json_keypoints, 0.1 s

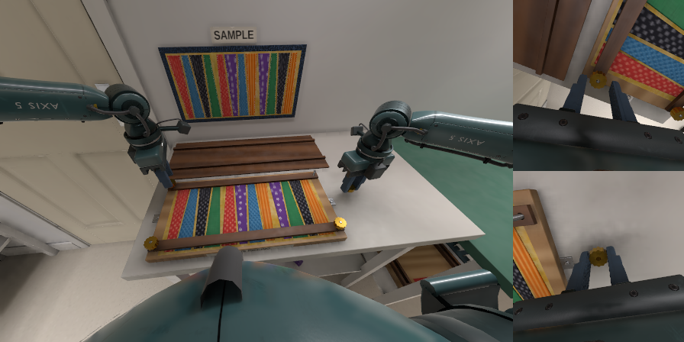R 386 -324 36, 0 0 -100, 10 -99 0, 25. L 464 188 66, 0 0 -100, -98 -18 0, 35. Base. Head -8 45. Camera 110 -11 415, 70 -10 -71, -14 -99 0
{"right": {"points": [386.5, -323.1, 155.7, 383.8, -301.0, 35.6, 388.5, -346.0, 35.7]}, "left": {"points": [463.7, 187.9, 186.0, 437.0, 182.8, 66.0, 491.1, 192.6, 66.1]}, "base": [0.0, 0.0, 0.000], "head": [-0.140, 0.784]}

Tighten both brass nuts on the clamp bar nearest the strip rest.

{"right": {"points": [406.4, -297.4, 187.3, 402.5, -277.3, 67.3, 410.1, -318.0, 67.4]}, "left": {"points": [463.5, 188.5, 186.3, 437.1, 183.1, 66.2, 491.1, 192.9, 66.4]}, "base": [0.1, -0.1, 0.000]}
